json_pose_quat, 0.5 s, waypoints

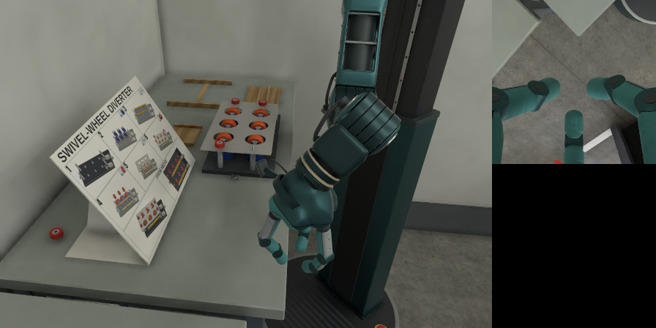R 477 272 178, -2 -2 -100, -89 46 0, 29, tips 0 -23 152, 19 11 153, -20 11 153. Base. Camera 796 574 632, -49 -68 -55, -82 58 1
{"arm": {"position": [0.477, 0.272, 0.178], "rotation": [0.012, 0.521, -0.853, 0.005], "gripper": 0.029, "thumb": [0.000, -0.023, 0.152], "index": [0.019, 0.011, 0.153], "middle": [-0.020, 0.011, 0.153]}, "base": [0.000, 0.000, 0.000]}

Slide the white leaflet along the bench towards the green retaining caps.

{"arm": {"position": [0.595, 0.124, 0.226], "rotation": [0.018, 0.344, -0.939, 0.009], "index": [0.020, 0.011, 0.153], "middle": [-0.020, 0.012, 0.153]}}
